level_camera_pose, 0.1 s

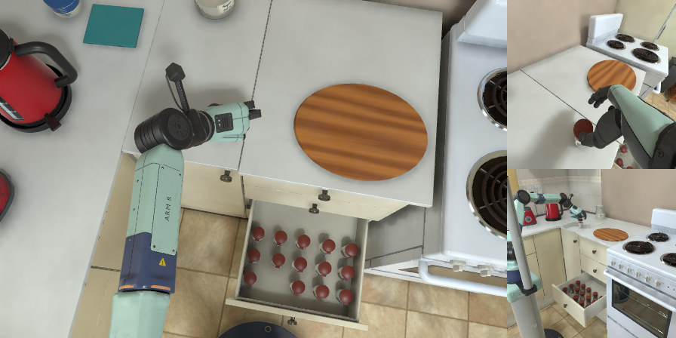R -52 810 374, -6 88 48, 99 0 11, 61, tips 14 9 124, 24 85 125, 6 85 125, -10 40 66, -21 39 60. Camera 1819, 0 96 29, 100 0 0
R487702343494588548599500511061t500500500i500500500m500500500r500500500l500500500

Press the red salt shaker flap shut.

R482703344495591542599500511061t501500500m500499500l501500500
